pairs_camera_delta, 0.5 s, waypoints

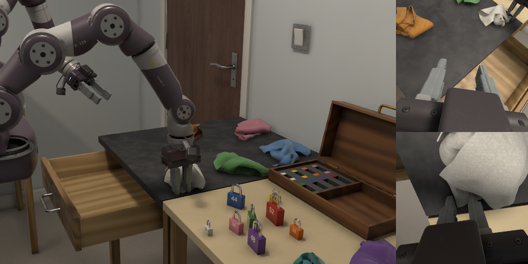R -45 151 1235, 0 95 32, 87 -16 47, 23. L -322 -117 1519, 75 66 -11, -38 28 -88, 50. Base. Camera 1363, 2 -95 -31

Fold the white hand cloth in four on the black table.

R: position x=+8 y=+1 z=+5 rotation rx=-0.4 ry=-0.2 rz=+0.4 grip=-15 | L: position x=+0 y=+0 z=+0 | base forward=+0 left=+0 turn_left=+0.0
